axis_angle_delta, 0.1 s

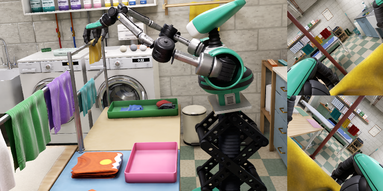R 684 -210 451, 29 4 -96, 95 14 29, 13, tips 16 28 125, 21 58 126, 3 55 126, -13 52 122, -28 51 109. L 697 -27 451, 34 -10 -94, -90 25 -35, 12, tips 16 -29 125, 21 -58 127, 4 -54 127, -13 -52 123, -28 -49 109. Base. Camera 330 1751 675, 6 -96 -29, -100 -4 -8

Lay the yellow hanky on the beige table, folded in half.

right position: -0.1 0.0 0.4; rotation: 0.37 -0.40 -0.84 0.1; gripper: 0.0; thumb: 0.0 1.6 -0.4; index: 0.0 -0.7 -0.2; middle: 0.1 -0.6 -0.3; ring: 0.1 -0.3 -0.1; little: 0.0 0.1 0.0
left position: -0.2 0.0 0.2; rotation: 0.03 0.00 1.00 0.1; gripper: 0.0; thumb: 0.1 -1.7 -0.5; index: -0.1 1.1 -0.4; middle: 0.0 0.6 -0.2; ring: 0.1 0.5 -0.2; little: 0.0 0.0 0.0
base: 0.0 0.0 0.0
